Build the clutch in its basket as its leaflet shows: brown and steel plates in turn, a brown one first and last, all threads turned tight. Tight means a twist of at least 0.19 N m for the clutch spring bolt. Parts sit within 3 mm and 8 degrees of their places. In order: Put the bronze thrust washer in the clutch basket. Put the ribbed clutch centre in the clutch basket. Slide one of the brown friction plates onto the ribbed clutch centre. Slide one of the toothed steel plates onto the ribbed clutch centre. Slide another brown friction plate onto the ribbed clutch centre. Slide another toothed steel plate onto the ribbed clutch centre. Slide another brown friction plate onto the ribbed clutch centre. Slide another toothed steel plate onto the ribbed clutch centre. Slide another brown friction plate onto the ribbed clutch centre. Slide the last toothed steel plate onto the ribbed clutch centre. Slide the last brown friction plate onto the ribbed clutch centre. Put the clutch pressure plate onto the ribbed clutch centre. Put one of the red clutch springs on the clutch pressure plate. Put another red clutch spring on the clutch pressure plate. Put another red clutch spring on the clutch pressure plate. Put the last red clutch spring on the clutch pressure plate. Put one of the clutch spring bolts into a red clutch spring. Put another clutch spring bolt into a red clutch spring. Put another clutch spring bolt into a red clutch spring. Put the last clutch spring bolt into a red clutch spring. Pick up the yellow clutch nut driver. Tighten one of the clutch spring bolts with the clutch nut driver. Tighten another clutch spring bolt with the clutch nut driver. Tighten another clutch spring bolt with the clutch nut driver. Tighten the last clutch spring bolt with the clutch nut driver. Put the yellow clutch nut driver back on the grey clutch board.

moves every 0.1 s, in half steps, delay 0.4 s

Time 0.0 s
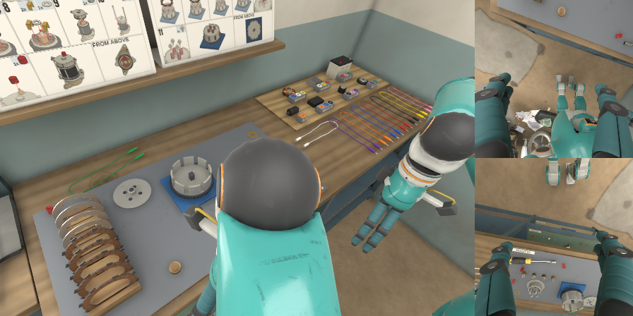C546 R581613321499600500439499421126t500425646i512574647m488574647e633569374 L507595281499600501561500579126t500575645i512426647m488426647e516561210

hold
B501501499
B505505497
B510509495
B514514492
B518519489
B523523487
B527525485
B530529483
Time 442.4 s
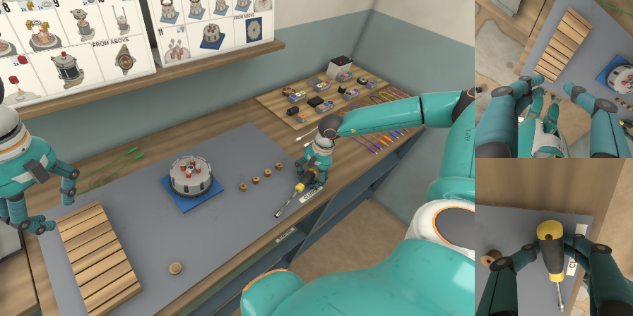C546 R572665388500600500572500431030t500474645i512519647m488523646e627566358 L431600310500600501539499592030t500524645i512477647m488477647e412567241

R500484500
R500468500i500496501
R500454500
R500444500
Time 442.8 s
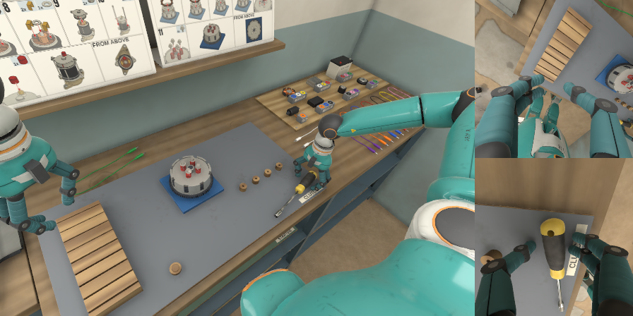C546 R572665388500600500572500431053t500464645i512536646m488531646e627566358 L431600310500600501539499592030t500524645i512477647m488477647e412567241

R499434502i500499500
R498430499
R500426500
R499428502
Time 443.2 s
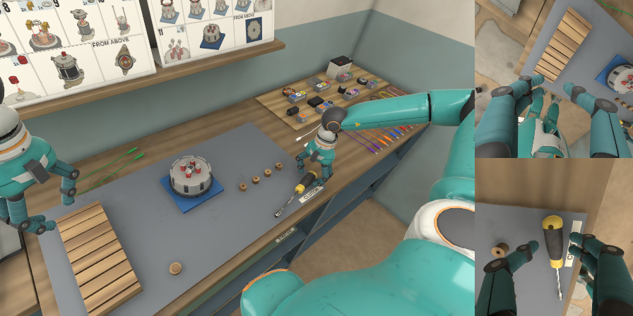C546 R572657388500600500572500431047t500467645i512532647m488531646e629564357 L431600310500600501539499592030t500524645i512477647m488477647e412567241

R499446502
R499466502
R500484500
hold
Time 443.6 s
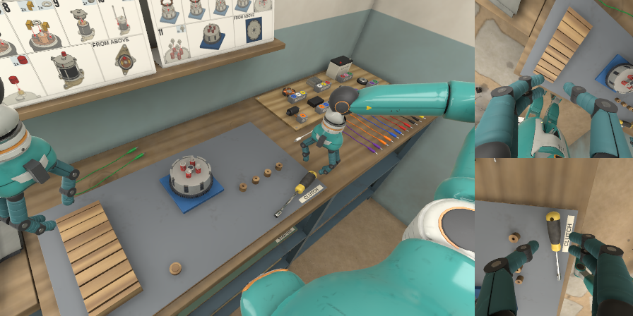C546 R572642388500600500572500431047t500468645i512531647m488531646e633560352 L431600310500600501539499592030t500524645i512477647m488477647e412567241

hold
R500500500
hold
hold
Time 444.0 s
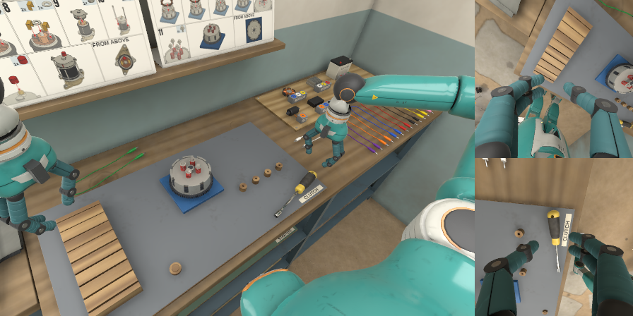C546 R572635388500600500572500431047t500468645i512531647m488531646e634559351 L431600310500600501539499592030t500524645i512477647m488477647e412567241

hold
hold
hold
hold
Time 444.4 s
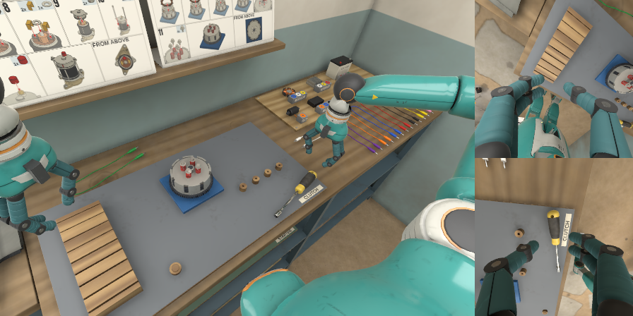C546 R572635388500600500572500431047t500468645i512531647m488531646e634559351 L431600310500600501539499592030t500524645i512477647m488477647e412567241

hold
hold
hold
hold
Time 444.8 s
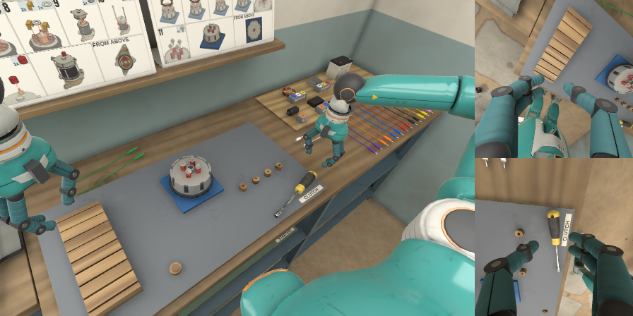C546 R572635388500600500572500431047t500468645i512531647m488531646e634559351 L431600310500600501539499592030t500524645i512477647m488477647e412567241

done
